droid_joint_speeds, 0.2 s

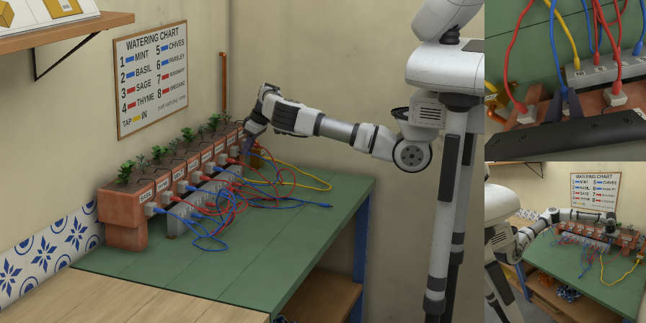R joints -11 101 98 77 -83 -77 -68, 860 -270 134, 35 2 -93, -2 100 2, 13. Torso joints 603. Base. Camera -127 1947 928, 39 -86 -33, -91 -41 1

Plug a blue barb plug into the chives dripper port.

[0.06, -0.04, 0.00, -0.17, 0.00, 0.01, 0.11, 1.00, 0.000, 0.000, 0.000, 0.00]
